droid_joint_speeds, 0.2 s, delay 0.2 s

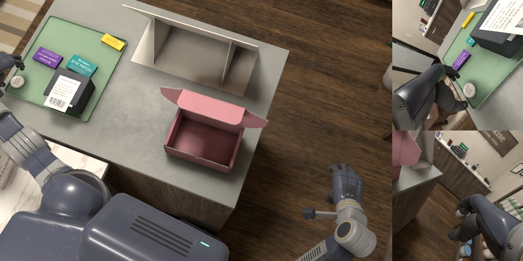R joints 55 15 -26 119 37 -88 -27, 454 -289 1031, 24 6 -97, 94 24 24, 60, tips 15 9 124, 21 84 125, 4 84 125, -12 85 122, -27 87 109. L joints 77 65 -5 23 41 -74 -91, 339 771 948, 3 20 -98, -99 13 0, 64, tips 15 -7 125, 24 -87 126, 6 -86 125, -10 -40 66, -21 -39 59. Torso joints 664. Base. Camera 80 -52 2096, 30 15 -94, 46 -89 0

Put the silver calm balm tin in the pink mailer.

[0.00, 0.00, 0.00, 0.00, 0.00, 0.00, 0.00, 0.37, 0.000, 0.000, 0.000, 0.000, 0.000, 0.000, 0.000, 0.000, 0.000, 0.000, 0.000, 0.000, 0.000, 0.000, 0.000, -0.02, 0.05, 0.04, -0.30, 0.03, 0.19, -0.17, 0.33, 0.000, 0.000, 0.000, 0.000, 0.000, 0.000, 0.000, 0.000, 0.000, 0.000, 0.000, 0.000, 0.000, 0.000, 0.000, 0.000, 0.000, 0.000, 0.00]
